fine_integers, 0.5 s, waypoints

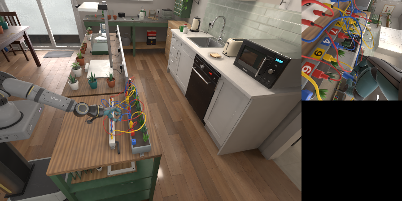R 701 -157 985, 72 -43 -55, 55 83 8, 2, tips 15 27 90, 16 46 91, 6 37 53. Base. Camera 696 -751 1595, 21 75 -63, 97 -22 6
70102,-15680,98523,6707,20571,-2604,203,1510,2725,9012,1555,4632,9142,551,3744,5286,0,0,0

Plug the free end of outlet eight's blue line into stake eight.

76142,-24213,93547,5293,18492,-3236,44,1653,4096,8361,1844,3391,8396,550,3695,5354,-2,15,-1
